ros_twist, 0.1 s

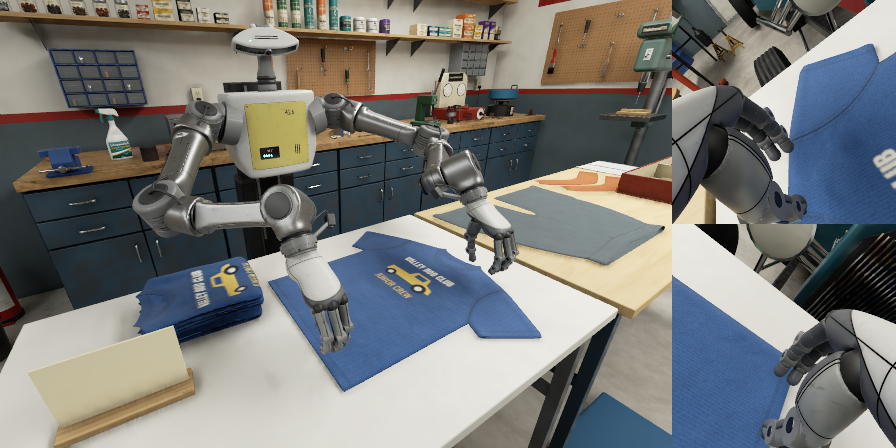R 807 -207 48, 0 0 -100, 100 0 0, 45, tips 14 20 134, 25 81 136, 6 81 135, -11 82 131. L 809 222 48, 0 0 -100, -100 0 0, 45, tips 14 -21 134, 24 -81 136, 6 -82 136, -11 -82 131. Base. Camera 1194 -411 450, -79 46 -41, 51 86 -3

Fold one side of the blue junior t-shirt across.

right_twist: {linear: {x: 0.001, y: -0.002, z: -0.033}, angular: {x: 0.00, y: 0.00, z: 0.00}}
right_gripper: {position: 0.044}
right_thumb: {thumb_x: 0.000, thumb_y: 0.000, thumb_z: 0.000}
right_index: {index_x: 0.000, index_y: 0.000, index_z: 0.000}
right_middle: {middle_x: 0.000, middle_y: 0.000, middle_z: 0.000}
right_ring: {ring_x: 0.000, ring_y: 0.000, ring_z: 0.000}
left_twist: {linear: {x: 0.000, y: -0.019, z: -0.037}, angular: {x: 0.00, y: 0.00, z: 0.00}}
left_gripper: {position: 0.044}
left_thumb: {thumb_x: 0.000, thumb_y: 0.000, thumb_z: 0.000}
left_index: {index_x: 0.000, index_y: 0.000, index_z: 0.000}
left_middle: {middle_x: 0.000, middle_y: 0.000, middle_z: 0.000}
left_ring: {ring_x: 0.000, ring_y: 0.000, ring_z: 0.000}
cmd_vel: {linear: {x: 0.000, y: 0.000}, angular: {z: 0.00}}
